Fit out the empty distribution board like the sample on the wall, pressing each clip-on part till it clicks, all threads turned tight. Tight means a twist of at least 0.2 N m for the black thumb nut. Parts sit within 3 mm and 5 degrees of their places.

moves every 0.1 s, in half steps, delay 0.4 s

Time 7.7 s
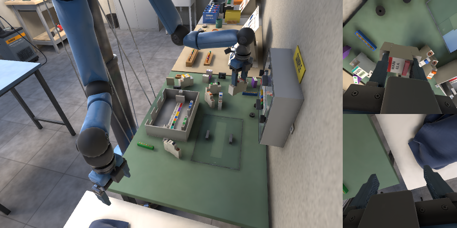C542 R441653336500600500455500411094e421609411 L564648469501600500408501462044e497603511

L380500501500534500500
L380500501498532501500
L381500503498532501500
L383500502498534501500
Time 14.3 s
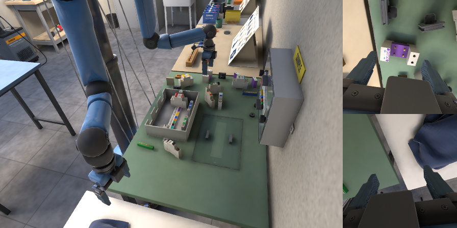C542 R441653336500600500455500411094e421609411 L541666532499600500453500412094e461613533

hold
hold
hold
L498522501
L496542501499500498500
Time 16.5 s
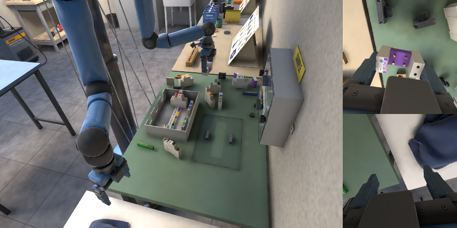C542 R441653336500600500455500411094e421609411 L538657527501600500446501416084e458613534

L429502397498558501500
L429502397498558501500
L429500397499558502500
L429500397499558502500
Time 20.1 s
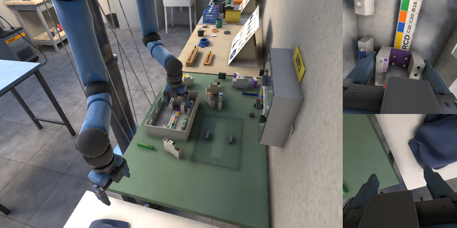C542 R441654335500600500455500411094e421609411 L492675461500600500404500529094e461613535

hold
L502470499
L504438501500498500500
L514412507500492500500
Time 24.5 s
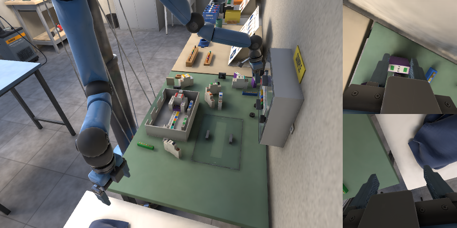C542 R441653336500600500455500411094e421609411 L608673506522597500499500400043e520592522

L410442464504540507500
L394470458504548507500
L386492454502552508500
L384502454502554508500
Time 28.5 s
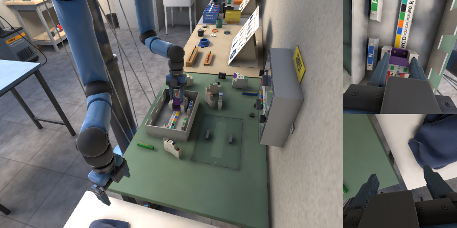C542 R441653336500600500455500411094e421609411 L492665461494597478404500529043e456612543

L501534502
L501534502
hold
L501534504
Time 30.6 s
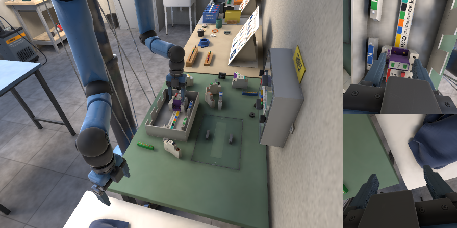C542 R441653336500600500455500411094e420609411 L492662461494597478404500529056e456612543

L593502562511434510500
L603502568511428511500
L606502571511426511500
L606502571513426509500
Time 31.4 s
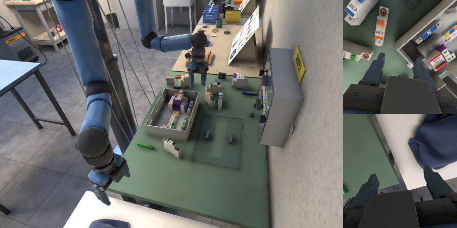C542 R441653336500600500455500411094e420609411 L525658483495599485414488450060e461613534

L608500571511426503500
L608500571511424501500
L606500571509424502500
L603500570508426500500
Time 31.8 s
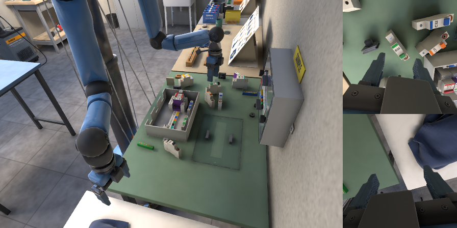C542 R441653336500600500455500411094e420609411 L548658499497600491455490411060e475612529

L598500565508430498500
L588500559508438498500
L563510541506456498500
L537520523504474499500
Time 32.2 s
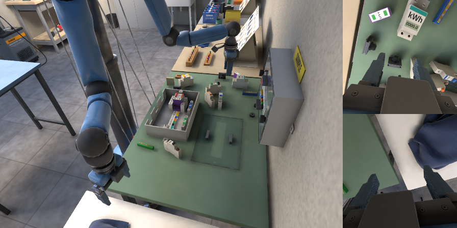C542 R441653336500600500455500411094e421609411 L571658514498600496510496401060e494607529

L515534509
L504538501501498498500
L498528501
hold
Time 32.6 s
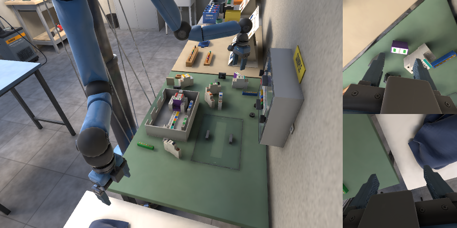C542 R441653336500600500455500411094e421609411 L585661523499600499543500410060e506602530

hold
hold
L500518500
L502534499500502500500
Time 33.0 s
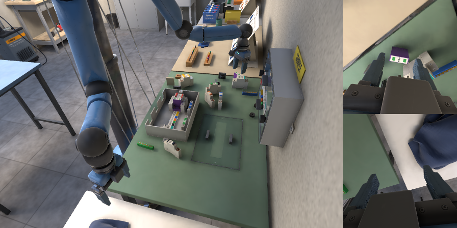C542 R441653336500600500455500411094e421609411 L586666524500600500544500410060e506601530

L499536498
L500530500500500500472
L500518500
hold
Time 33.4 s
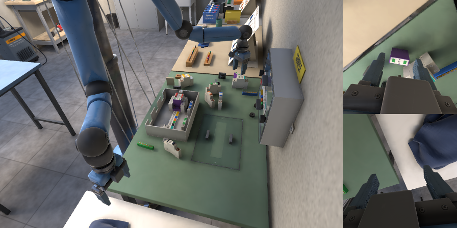C542 R441653336500600500455500411094e421609411 L586670524500600500544500410060e507601530

hold
hold
hold
L500494500
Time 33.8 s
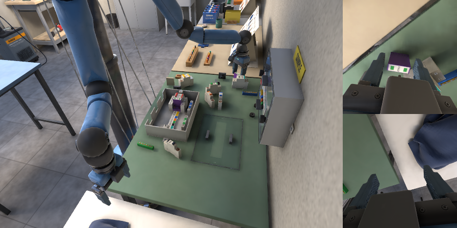C542 R441653336500600500455500411094e421609411 L586675524500600500544500410054e508601530

L500472500
L499444498500502500500
L487414491500510500500
L470400481500520500500
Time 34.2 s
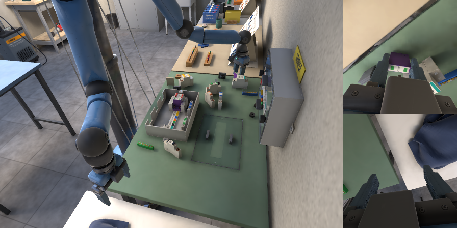C542 R441653336500600500455500411094e421609411 L586674524500600500544500410043e508601530

L442418462500538500500
L417446443501556502500
L403476433501566502500
L398494428499570502500
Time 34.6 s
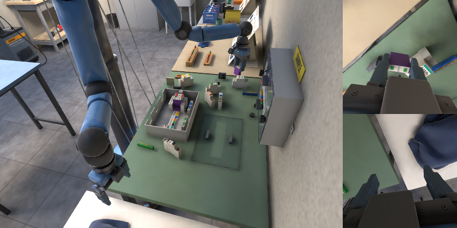C542 R441653336500600500455500411094e421609411 L583657522501600500537500407043e503603529

L398502428499572502500
L396504428501574502500
L396504428500572500500
L396504428498572501500
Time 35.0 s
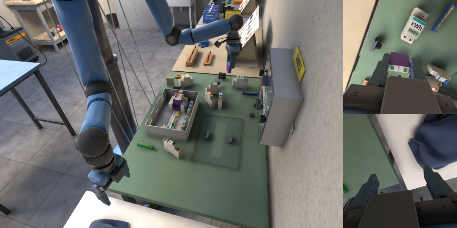C542 R441653336500600500455500411094e421609411 L564650508501600500491500400043e488609527

L398504428499572502500
L398504428501572502500
L398504428501572502500
L396504426499572502500
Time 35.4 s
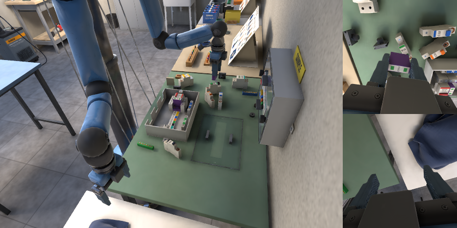C542 R441653336500600500455500411094e421609411 L541651492501600500441501419043e472612528

L398502428498572501500
L398502428498572501500
L400502429499570502500
L406504434501566502500
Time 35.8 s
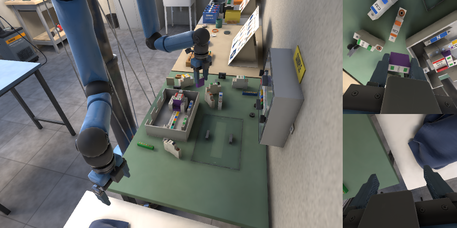C542 R441653336500600500455500411094e421609411 L519651476500600500408500461043e464613531

L426504447501552502500
L449502462499536502500
L472502481498520501500
hold
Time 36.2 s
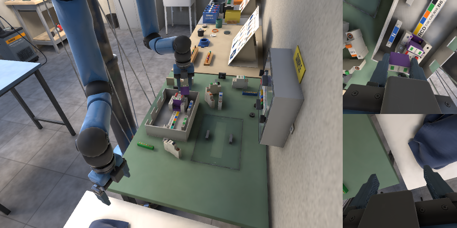C542 R441653336500600500455500411094e421609411 L498652462501600500401501512043e463613531

hold
hold
L498514501499500496500
L496528501498500492500
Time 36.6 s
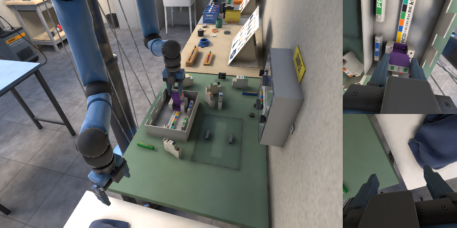C542 R441653336500600500455500411094e421609411 L491652457500600500404500529043e463613529

L496534501497500488500
L498532501497500490500
L501524502498500494500
L501514502
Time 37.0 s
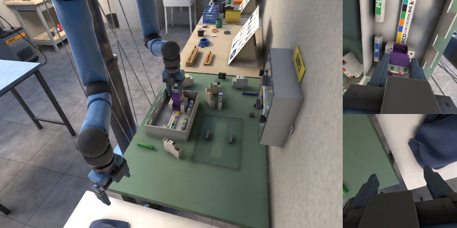C542 R441653336500600500455500411094e421609411 L490655457503600499404503529043e463613531

L496506501
L492504502
L496504501502500506500
L501510502503500512500
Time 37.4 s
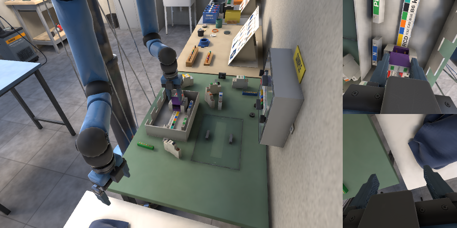C542 R441653336500600500455500411094e421609411 L490660457508600498405508529043e462613534

L503522503504500514500
L505530503503500510500
L502528501502500506500
L501526502
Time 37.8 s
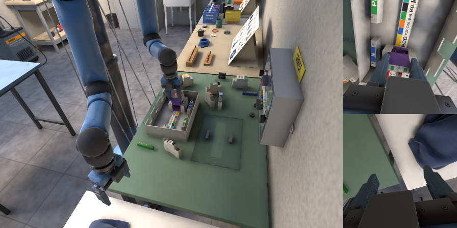C542 R441653336500600500455500411094e421609411 L490662457504600499404505529043e462613533

L501528502
L501536502
L501538504
L501540504
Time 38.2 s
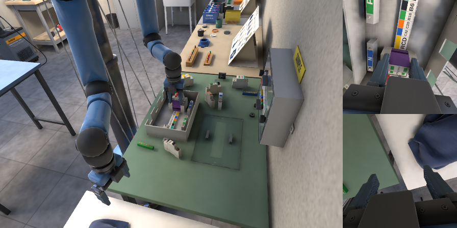C542 R441653336500600500455500411094e420609412 L491666457500600500404500529043e463613532

hold
hold
hold
L501534502
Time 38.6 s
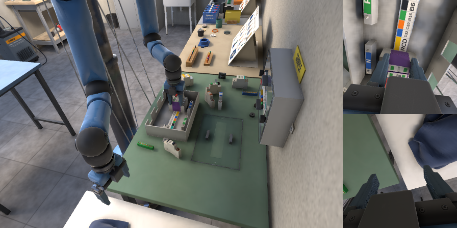C542 R441653336500600500455500411094e420609412 L491668457500600500404500529043e463613532

hold
hold
L501518502501500502513
L501504502
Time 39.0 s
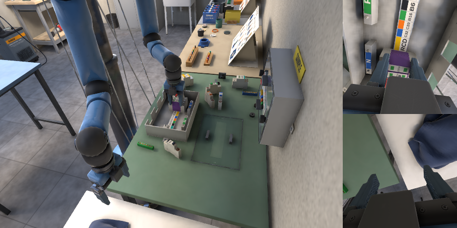C542 R441653336500600500455500411094e421609412 L491668457500600500404500529043e463613532

L501500502
L501498502
hold
L499496502500500500500
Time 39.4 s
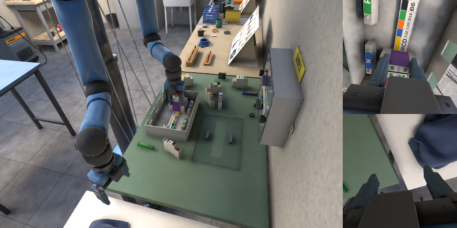C542 R441653336500600500455500411094e420609411 L491668457500600500404500529043e463613532

hold
L500492500
L500468500
L501444502500500500504
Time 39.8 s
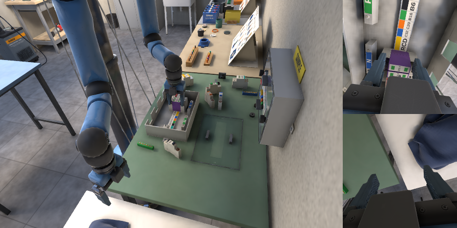C542 R441653336500600500455500411094e421609411 L491668457500600500404500529056e463613532

L505430517500494500500
L511430541500488500500
L517460572500478500500
L524494597500470500500
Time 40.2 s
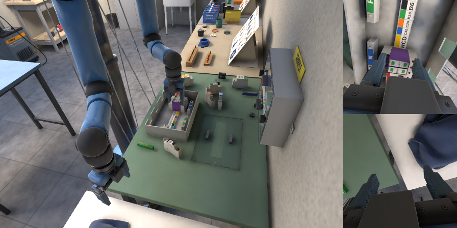C542 R441653336500600500455500411094e420609411 L491661458500600500404500529056e463613532

L526514615502466499500
L528520621502464499500
L530520622502464499500
L530520622502462499500
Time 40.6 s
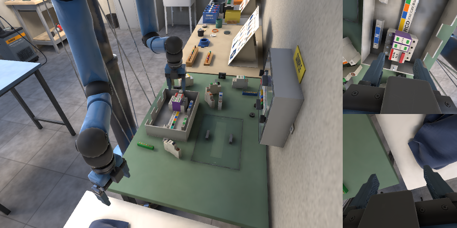C542 R441653336500600500455500411094e421609411 L495652472500600499401500514060e458613541

L530520620502462499500
L528520615501466498500
L522516589501474498500
L514512562502480499500
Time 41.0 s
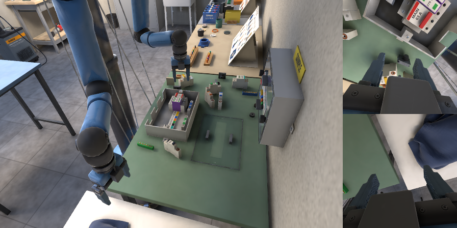C542 R441653336500600500455500411094e421609411 L501656498499600500401499486060e442609551

L509506535
hold
hold
hold
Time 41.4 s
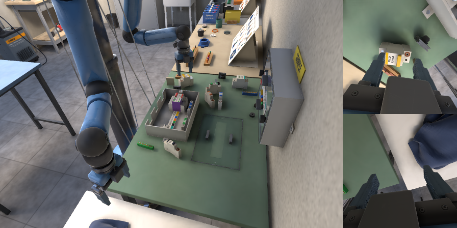C542 R441653336500600500455500411094e420609411 L506659518499600499406499466060e431607544

L500526500
L501548502499500498500
L501550502
L502540501499500498472
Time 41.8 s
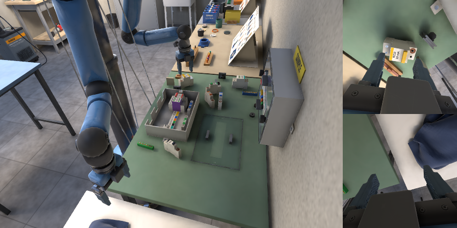C542 R441653336500600500455500411094e421609411 L506659519499600500406499465060e430607543

L502524499
hold
hold
hold
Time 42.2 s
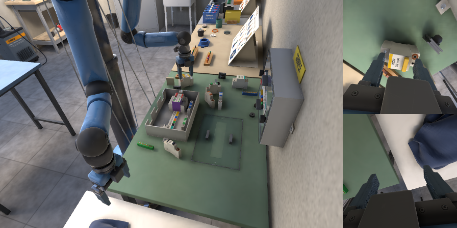C542 R441653336500600500455500411094e421609411 L506669520500600500406500465060e430607543

hold
L500494500
L500474500
L499448498
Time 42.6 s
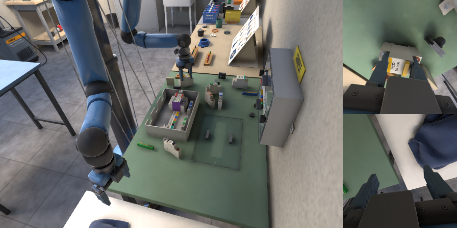C542 R441653336500600500455500411094e421609411 L506671519501600500406501465044e430607543

L497418488500502500500
L493402473500508500500
L485416442500516500500
L477442415501524502500
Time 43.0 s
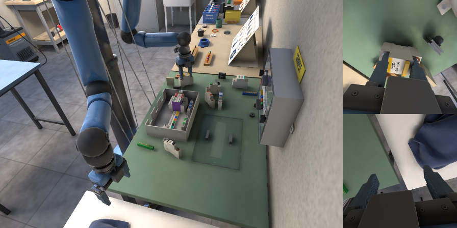C542 R441653336500600500455500411094e421609411 L506665519501600500406501465044e430606544

L475470397501528502500
L474492387500530500500
L471502384498532501500
L469504384498532501500
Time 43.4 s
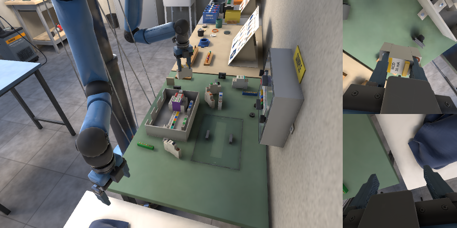C542 R441653336500600500455500411094e421609411 L503648508501600501403501476044e437608549

L469504384496532499500
L471502384496532499500
L472502387498532501500
L474502393501530502500
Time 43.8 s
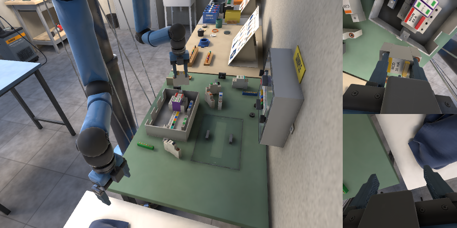C542 R441653336500600500455500411094e421609411 L497647483501600501400501499044e453612546

L480502416501522502500
L487500443501514502500
L492500471500508500500
hold
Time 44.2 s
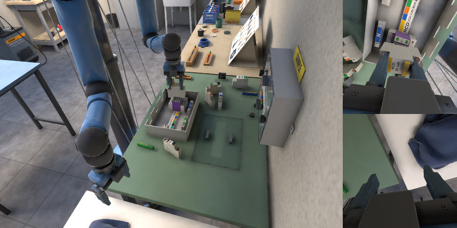C542 R441653336500600500455500411094e421609411 L491648459501600500402501522044e463613531

hold
L501498502
L501502502
L501524502501500502500
